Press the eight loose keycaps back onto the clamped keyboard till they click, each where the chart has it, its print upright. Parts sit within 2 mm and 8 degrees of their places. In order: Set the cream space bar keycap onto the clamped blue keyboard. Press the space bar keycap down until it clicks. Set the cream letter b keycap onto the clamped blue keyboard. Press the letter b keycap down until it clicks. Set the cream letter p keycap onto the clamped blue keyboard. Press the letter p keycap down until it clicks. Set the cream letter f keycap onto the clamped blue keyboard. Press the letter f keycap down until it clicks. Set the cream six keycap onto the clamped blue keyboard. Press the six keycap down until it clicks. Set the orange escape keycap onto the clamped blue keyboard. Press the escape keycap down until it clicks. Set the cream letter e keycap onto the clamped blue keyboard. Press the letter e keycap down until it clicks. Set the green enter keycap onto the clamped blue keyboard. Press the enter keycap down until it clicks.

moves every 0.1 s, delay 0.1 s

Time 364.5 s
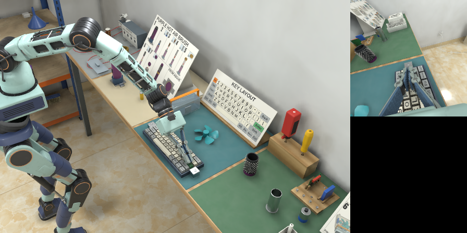C541 R517755478545561435418499443002e428645521

hold
hold
R499511500
R499503500502500502540
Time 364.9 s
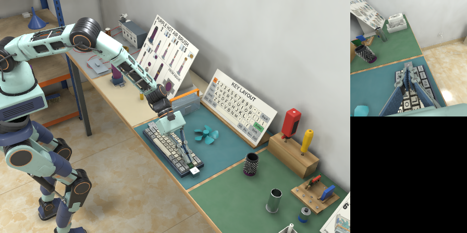C541 R517755478545561434418499443002e428646521

R498489501502500502540
R495472502501500501540
R489455503500500500540
R481449506500500500540
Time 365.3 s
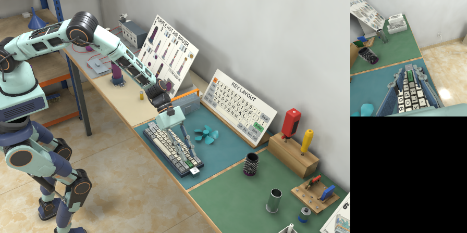C541 R515747478544563436418499443037e425640521

R470454509500500501536
R462462512
R461477513
R465492511
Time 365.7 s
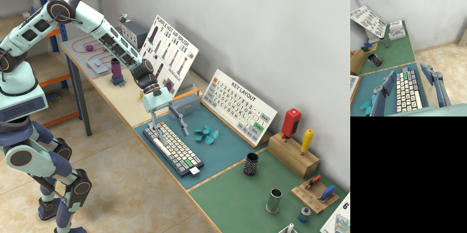C541 R502728482544563436418499442080e413620523

R476504508e492491500
R487508504e499500498
R495507501
hold
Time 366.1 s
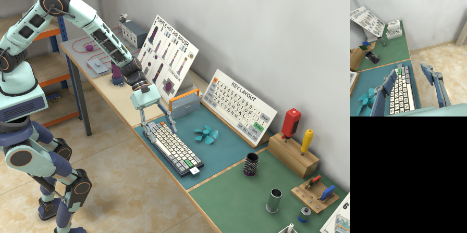C541 R493729485544563436418498443080e409614524

hold
hold
hold
hold
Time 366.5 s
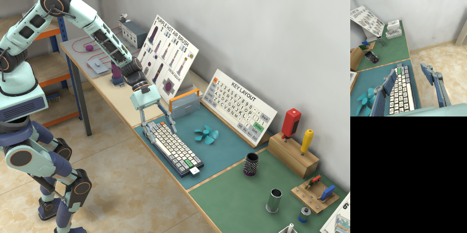C541 R493729485544563436418498443080e409615524

hold
hold
hold
hold
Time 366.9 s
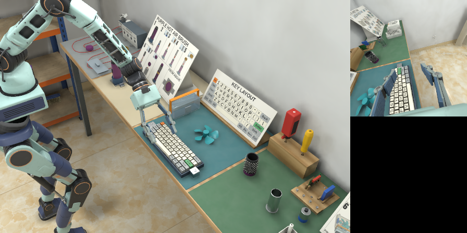C541 R493729485544563436418498443080e409615524

done
